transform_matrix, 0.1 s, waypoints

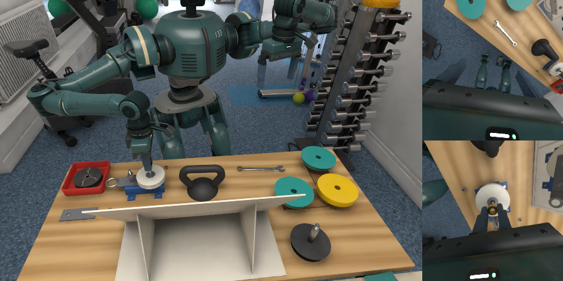R 356 -320 107, 1 1 -100, 92 -40 1, 21. L 404 103 311, 0 0 -100, 0 -100 0, 110. Base. Camera 935 -423 655, -68 38 -63, 49 87 0
right matrix: 0.399 0.917 0.010 0.356 0.917 -0.399 0.006 -0.320 0.009 0.007 -1.000 0.107; gripper: 0.021
left matrix: 1.000 0.002 0.001 0.404 0.002 -1.000 0.000 0.103 0.001 0.000 -1.000 0.311; gripper: 0.110
base: 0.000 0.000 0.000

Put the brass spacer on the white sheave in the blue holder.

right matrix: 0.403 0.915 0.009 0.355 0.915 -0.403 0.001 -0.320 0.004 0.008 -1.000 0.099; gripper: 0.000
